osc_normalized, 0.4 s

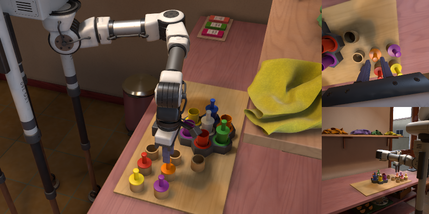R 680 -228 111, 1 0 -100, 1 -100 0, 28. Base. Camera 895 -938 888, -25 74 -62, 95 32 0

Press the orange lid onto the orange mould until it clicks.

[0.004, 0.001, -0.228, 0.000, 0.000, 0.000, 0.54, 0.000, 0.000, 0.000]
